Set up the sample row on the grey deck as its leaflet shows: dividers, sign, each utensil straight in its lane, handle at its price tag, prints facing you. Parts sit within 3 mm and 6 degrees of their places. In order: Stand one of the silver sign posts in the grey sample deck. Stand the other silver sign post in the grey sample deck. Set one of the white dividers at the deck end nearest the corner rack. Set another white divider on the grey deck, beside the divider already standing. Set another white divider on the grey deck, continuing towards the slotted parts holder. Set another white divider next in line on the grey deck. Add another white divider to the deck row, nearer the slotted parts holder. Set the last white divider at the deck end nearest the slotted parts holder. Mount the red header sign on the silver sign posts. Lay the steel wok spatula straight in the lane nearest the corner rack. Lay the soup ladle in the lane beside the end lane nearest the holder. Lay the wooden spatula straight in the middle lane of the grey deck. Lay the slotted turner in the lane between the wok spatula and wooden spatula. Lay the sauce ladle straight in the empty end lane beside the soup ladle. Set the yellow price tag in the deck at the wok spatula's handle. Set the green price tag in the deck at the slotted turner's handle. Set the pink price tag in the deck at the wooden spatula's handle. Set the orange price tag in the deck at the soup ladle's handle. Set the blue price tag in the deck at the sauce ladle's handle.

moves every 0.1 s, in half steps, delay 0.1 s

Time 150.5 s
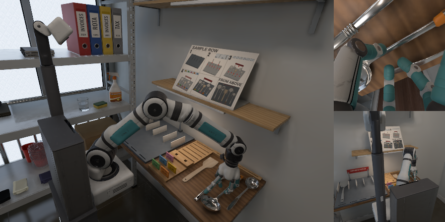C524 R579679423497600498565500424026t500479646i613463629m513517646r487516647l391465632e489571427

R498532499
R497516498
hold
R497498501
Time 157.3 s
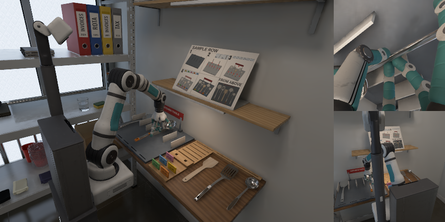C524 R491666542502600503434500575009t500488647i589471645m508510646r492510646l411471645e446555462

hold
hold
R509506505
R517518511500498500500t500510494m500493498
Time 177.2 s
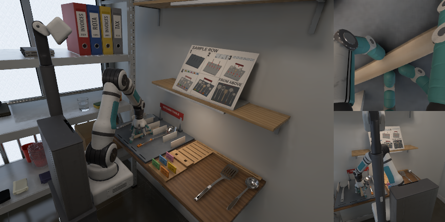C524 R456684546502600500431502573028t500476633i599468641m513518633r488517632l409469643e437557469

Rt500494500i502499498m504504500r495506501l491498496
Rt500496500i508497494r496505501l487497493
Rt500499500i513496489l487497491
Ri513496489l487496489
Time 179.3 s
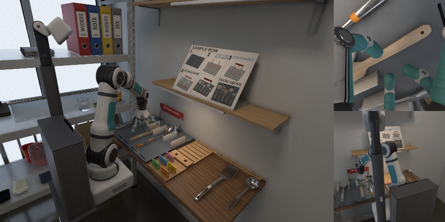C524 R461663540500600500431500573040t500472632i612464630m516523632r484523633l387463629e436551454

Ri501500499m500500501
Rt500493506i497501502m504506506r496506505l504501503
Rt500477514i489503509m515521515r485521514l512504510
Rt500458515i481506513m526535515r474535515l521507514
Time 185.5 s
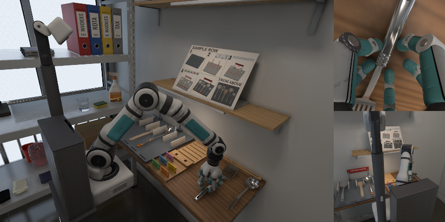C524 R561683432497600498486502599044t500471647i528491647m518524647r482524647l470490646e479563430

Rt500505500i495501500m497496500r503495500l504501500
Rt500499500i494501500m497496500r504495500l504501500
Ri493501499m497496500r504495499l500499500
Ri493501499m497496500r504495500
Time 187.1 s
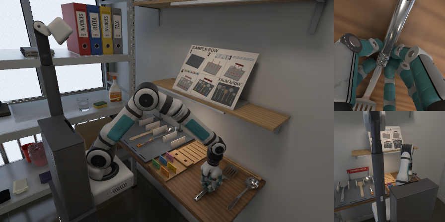C524 R561683432497600498486502599019t500471647i513497648m503506650r491513647l472490647e479563430

Rt500515493i477506486m491485483r511485489l518507491
Rt500515493i477506485m491485484r511484488l520507490
Rt500513494i477504485
Rm491486488r509486490
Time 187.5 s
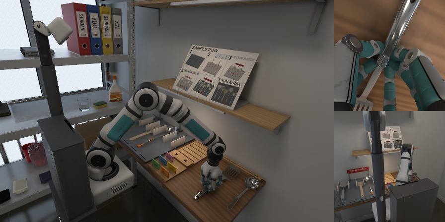C524 R560683432497600498486502599013t500474646i511499647m502505645r493511645l473491646e478563430

Rt500508497i483502490m494490492r506491494l513505494
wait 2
R498486499
R498472499
R498456499
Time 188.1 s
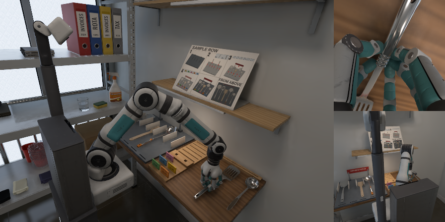C524 R561682432497600498486502599014t500474646i512499647m502505645r493511645l473491646e478562430

R498446499
R497442501t500509496i481503489m493489491r507489493l516506493
R497448501t500511495i479503487m492487489r509487491l518507491
R498466499t500512495i477504486m491486488r510486490l520507490
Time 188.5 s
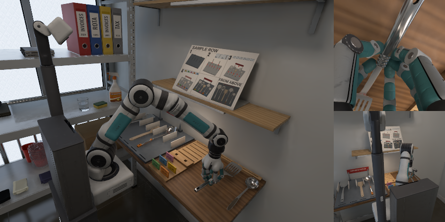C524 R560671432497600497486502599014t500474646i511500647m502505645r493511645l473491646e474559430

hold
Rl520508490
hold
R496498503
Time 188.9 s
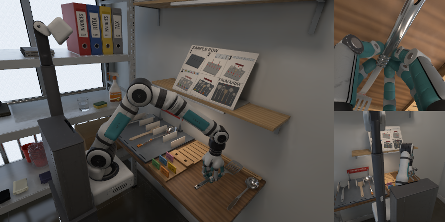C524 R560668432497600497486502599013t500475646i511500647m502505645r493511645l473491646e472558430

R482494515504500497500
R466488532506500497500
R453484547508500493500
R444486560508500493500
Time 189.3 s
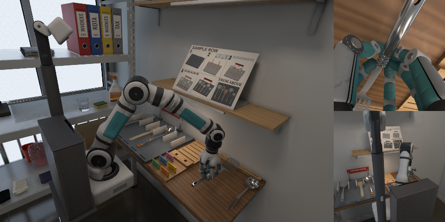C524 R556667436499600500486500599013t500475646i511500647m502505645r493511645l473491646e469557430

R435490571506498497500
R427494581
R426496584
R426496584500498500500
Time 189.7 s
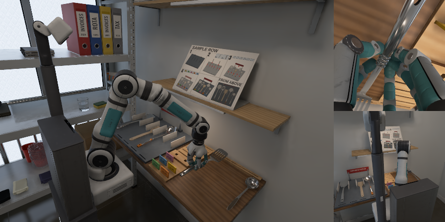C524 R540666455501600503485497599013t500475646i511500647m502505645r493511645l473491646e454551434

R427498583
R427498583503498499500
R426498584503498499500
R426498584502498501500
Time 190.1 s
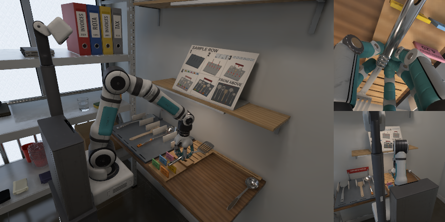C524 R524666474501600503484497599013t500475646i511500647m502505645r493511645l473491646e445549436

R427498583502498501500
R428498584502498501500
R427498585502498501500t499510495l520509489
R426498584502498501500
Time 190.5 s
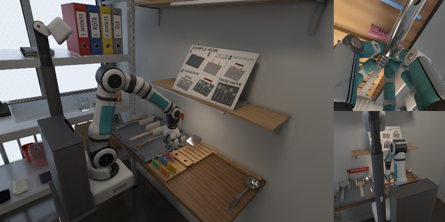C524 R510666490501600503482498598013t500475646i511500647m502505645r493511645l473491646e441548437

R427498583502498501500
R427498583502498501500
R428498584502498501500
R428498584
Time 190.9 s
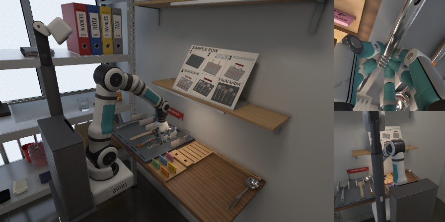C524 R492666511501600502481498598013t500475646i511500647m502505645r493511645l473491646e438548442

R429498582503498499500
R430498580503496499500
R436498574
R441498570
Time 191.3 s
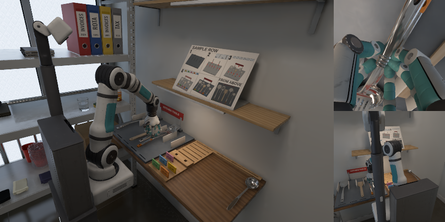C524 R476666529502600503479498598013t500475646i511500647m502505645r493511645l473491646e438550449

R444498567
R442500566
R442500566502498501500
R442498566
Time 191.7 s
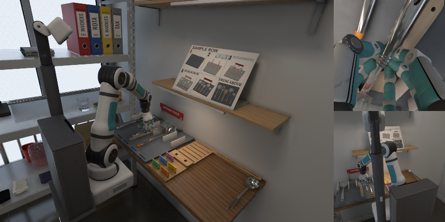C524 R465666542501600503479498598013t500475646i511500647m502505645r493511645l473491646e437551455

R441498565
R442500564
R443500565
R445498561
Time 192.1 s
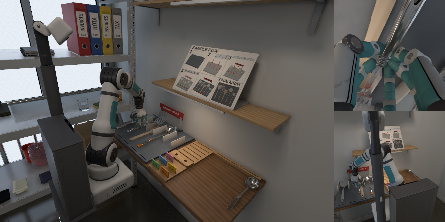C524 R451667559501600503478498598013t500475645i511500647m502505645r493511645l473491646e435556468

R455498548502498501500
R467498534
R483498518
Rt499510496l520510488
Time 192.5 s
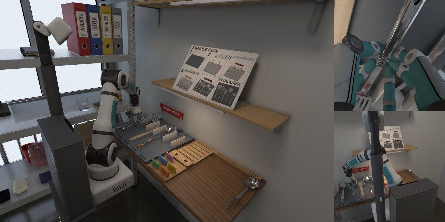C524 R444667567501600503478498597013t500475646i511500647m502505645r493511645l473491646e433559474

hold
R502496497503500499500
hold
hold
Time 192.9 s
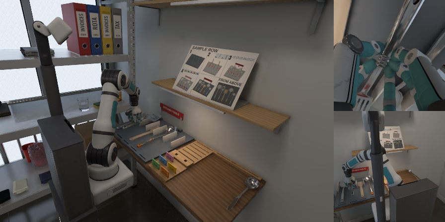C524 R444667567501600503478497597013t500475646i511500647m502505645r493511645l473492646e433559474

R499496497
hold
R500496496
hold
R502496497
hold
Rt499509496l521509488
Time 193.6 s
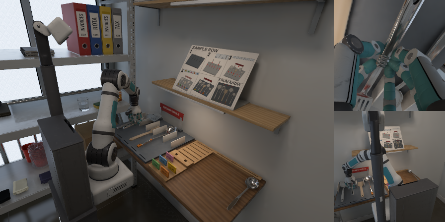C524 R444667567501600504478497597013t500475646i511500647m502505645r493511645l473492646e433559474

hold
R499504497499500497500
R498518499497502494500
R499530502497502494500
R500538500497502496500
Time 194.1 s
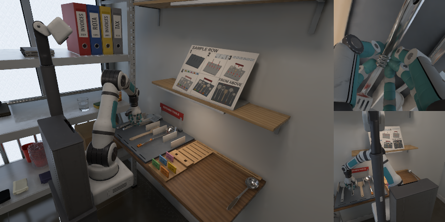C524 R444670567503600502478499598013t500475646i511500647m502505645r493511645l473492646e433560475

R499540497
R500536496
R499528497
R499518497
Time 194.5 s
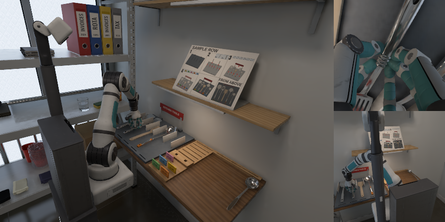C524 R444679568504600501479500598013t500475646i511500647m502505645r493511645l473492646e433563480

R499512497t499505498i488502493m495492494r505493495l511504495
Rt500501500i499500500m500500501r500500501l501500500
Rt500499500i501500500m500501500r500501500l499500500
Rm500501500
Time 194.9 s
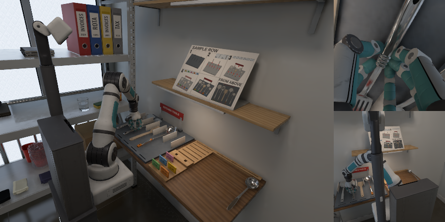C524 R444680568504600501479500598017t500473646i514500648m503507646r492513646l472491646e433564481

Rt500499500i499500499m500500499r500500499l499500500
Ri500500499m501501499l499500500
Rt500495500i503498499m503504500r498503500l495499500
Rt500490500i508495499m508510501r493509500l492497500
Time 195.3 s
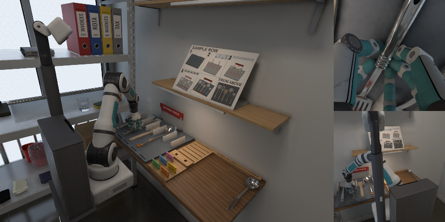C524 R444681568504600501479500598020t500471646i515499648m503508645r490514646l470491646e433564481

Rt500492500i510493499m510512501r492510500l494498500
Rt500497500i511493500m511512501l497499500
Rt500501500i509495500m509510501r496505501l501500500
Rt500502500
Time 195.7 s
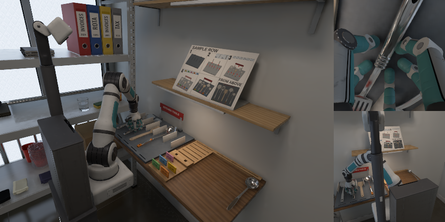C524 R444681568504600501479500598045t500464646i526492647m515521646r483524646l465489646e433564481

Rt500503500m503504500l503501500
Rt500503500
Rt500503500l503501500
Rl503501500
Rl503501500
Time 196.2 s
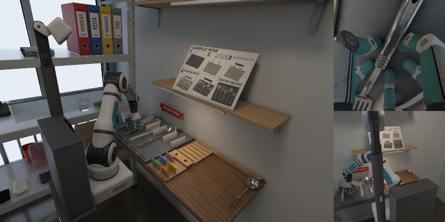C524 R444681568504600501479500598046t500469646i529491647m518525646r482525647l469490646e433564481

R499484497
R499458497
R508438490t500498500i502499500m501502500r499502500l498499500
R519432478
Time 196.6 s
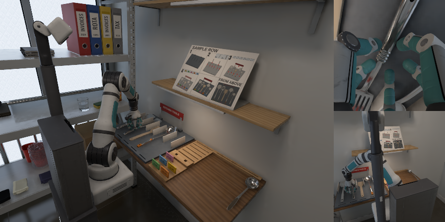C524 R444673567504600501479500598047t500468646i530491647m518525646r482525647l470490646e433561477

R541448459499500502500r499501500
R568472435499502502500
R586488420499502502500
R590492413499502502500
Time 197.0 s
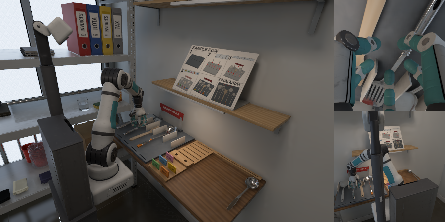C524 R455667557503600501480500598050t500467646i531490647m519527646r481526647l468490647e435557469

R588494412499502502500
R587494413499502502500
R589494414499502502500
R589494414
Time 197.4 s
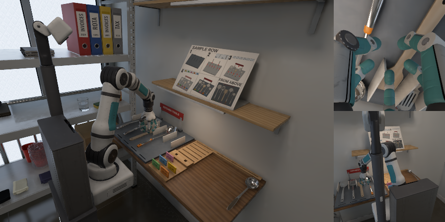C524 R477665536501600501481499598050t500467646i531490647m519527646r481526647l468489647e440552455

R588494412497502501500
R586494411
R586496411498502499500
R586496411
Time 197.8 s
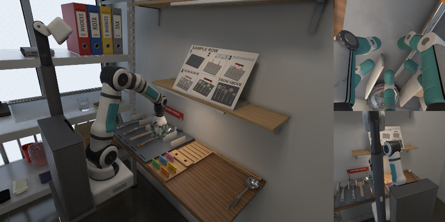C524 R494665520500600500482500598050t500467646i531490647m519527646r481526647l468489647e442550449

R586498411498502499500
R586498411
R586498411500502500500
R586498411
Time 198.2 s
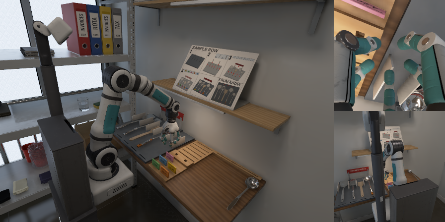C524 R515664498499600501483499599050t500467646i531490647m519527646r481526647l468489647e447550443

R586498411499502497500
R586498411
R586498411498502499500
R586498411498502499500
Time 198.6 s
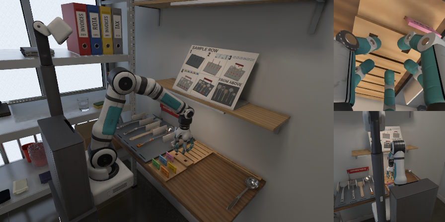C524 R531664482499600501484499599050t500467646i531490647m519527646r481526647l468489647e451551441

R588500412
R588502412498502499500
R586502415
R581504419499502497500
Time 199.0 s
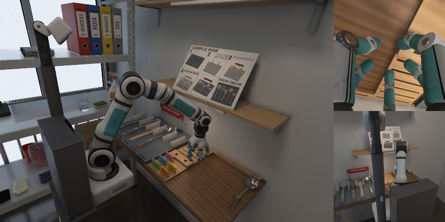C524 R550665462499600500486500599050t500467646i531490647m519527646r481526647l468489647e462554439

R578504426
R576506430499502497500
R575508434499502497500
R574508436502502497500
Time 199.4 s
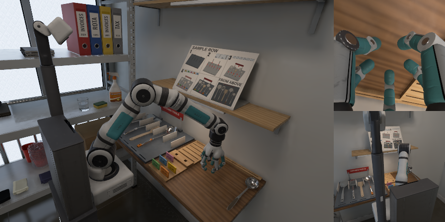C524 R569666445500600500487500599050t500467646i531490647m519527646r481526647l468489647e477562434

R574508436
R574508436
R574510436499502497500
R573510438500502496500
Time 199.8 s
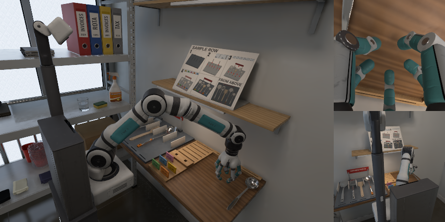C524 R586669431501600502488499599050t500467646i531490647m519527646r481526647l468489647e490572429

R565508445
R552506456501502498500
R532502472
R511500488
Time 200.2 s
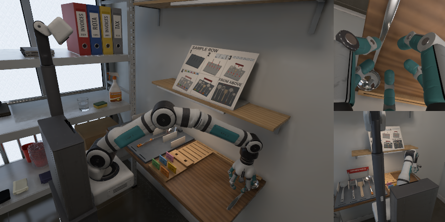C524 R598670422502600502489498599050t500467646i531490647m519527646r481526647l468489647e497580425

R501496498499500497500
R497496501
hold
hold
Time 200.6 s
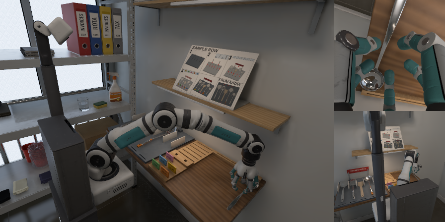C524 R599670421502600502489498599050t500467646i531490647m519527646r481526647l468489647e498582425

hold
R496498503
hold
R496498503
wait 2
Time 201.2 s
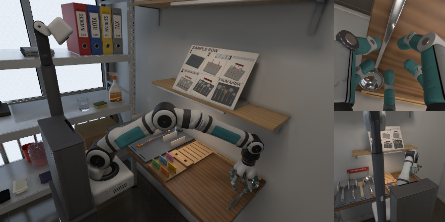C524 R598671422503600502489498599050t500467646i531490647m519527646r481526647l468489647e498582425

R497514501
R497530501
R498538499
R498538499
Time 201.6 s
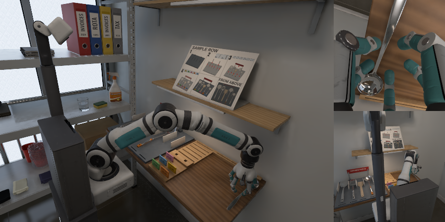C524 R599676422502600502489498599050t500467646i531490647m519527646r481526647l468489647e499583425

R496538500
R496530500
R497516501
hold
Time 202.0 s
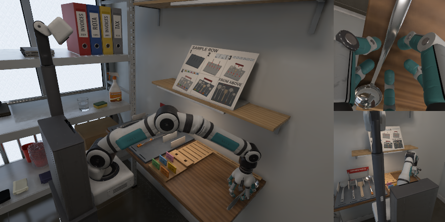C524 R598683422502600502489498599050t500467646i531490647m519527646r481526647l468489647e501585425

hold
Rt500501500i498501500m499499500r501499500l501501500
Rt500504500i495502500m497496500r503496500l505502500
Rt500504500i495502500
Rt500504500i494501500m497496500r503496500l505501500
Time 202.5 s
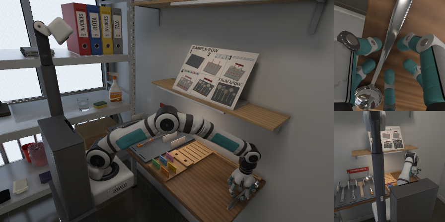C524 R598683422503600502489498599043t500470646i528491647m517524647r483524647l472491647e501585425

Rt500504500i494501500m497496500r503496500l505501500
Rt500504500i494502500m497496500r503496500l505501500
Rt500504500i494502500m497496500r503496500l505502500
Rt500504500i494502499m497496500r503496500l505502500
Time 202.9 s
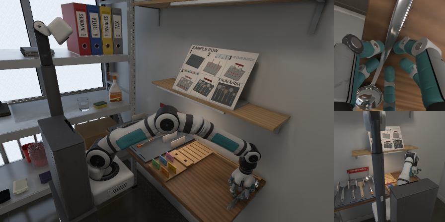C524 R598683422503600502489498599033t500475646i521493647m514520647r486519647l477492647e501585425

Rt500504500i494502499m497496500r503496500l505502500
Rt500505500i494502500m497496500r503495500l505502500
Rt500499500m497495500r503495500l500500499
Rt500499500i494501500m497495500r503495500l499500499
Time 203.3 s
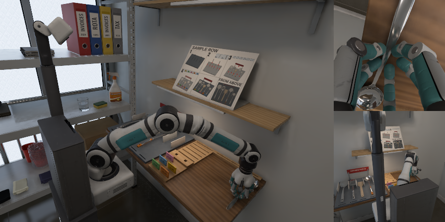C524 R598683422503600502489498599023t500478647i516496648m510515647r490514647l480493647e501585425

Ri493501499m497495499r504495499
Ri493501499m497495500r504495500
Ri493501499m497496500r504495500
Ri492501501m497495500r504495500
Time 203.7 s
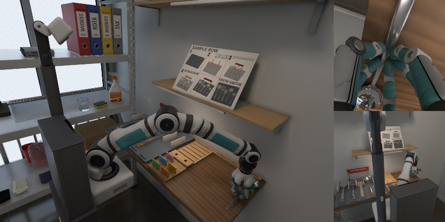C524 R598683422502600502489498599016t500477647i512497648m508511647r493509647l479493647e501585425

Ri492502501m496494500r505493501
Rm495492501
Rt500504498i491502494m495493496r505494495l504502498
Rt500508496i487504490m493490490r507491490l508503496
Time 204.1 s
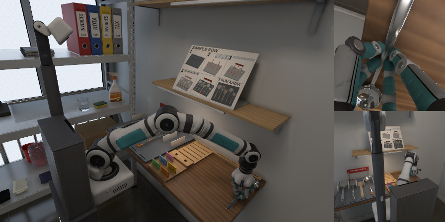C524 R598683422503600502489498599013t500476647i508497651m506509652r495506650l479493646e501585425

Rt500508497i488504491
Rm494491492r506494493
Ri489504494m494490493r507494495l508504496
Rt500505498i488505493m493489492r507494494l509504495
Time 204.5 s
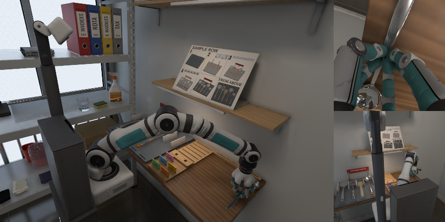C524 R598683422503600502489498599008t500480645i506497648m505509648r495503646l480493646e501585425

Rt500506498i486505493m493488492r508492494l511504495
R496498500t500506497i485505492m492487491r509491493l512505494
R496488500
R498476499
R500456500t500505498i487505493m493488493r508493494l509504495
